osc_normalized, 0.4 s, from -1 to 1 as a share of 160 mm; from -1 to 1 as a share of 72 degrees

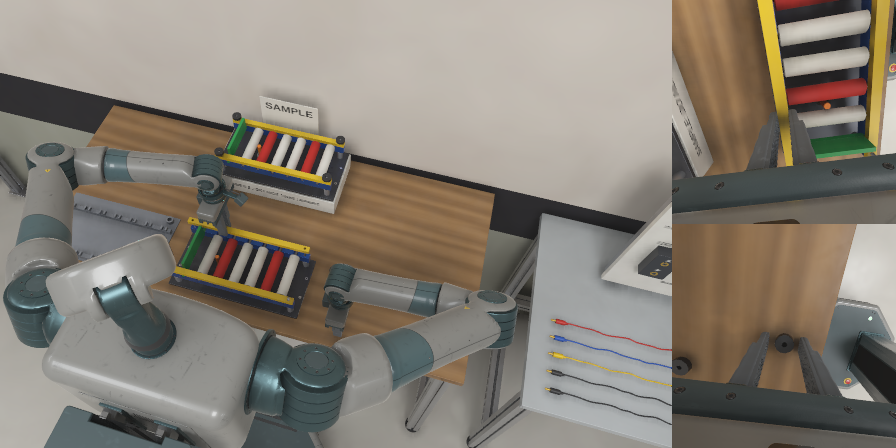R 387 -207 817, 0 0 -100, -100 -1 0, 44. L 533 172 904, 0 0 -100, -100 -1 0, 15. Base. Camera -144 -332 2235, 50 13 -86, 28 -96 1

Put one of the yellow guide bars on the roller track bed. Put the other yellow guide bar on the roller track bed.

[0.000, 0.000, 0.000, 0.000, 0.000, 0.000, 0.31, 0.002, 0.003, -0.087, 0.000, 0.000, 0.000, 1.00, 0.000, 0.000, 0.000]
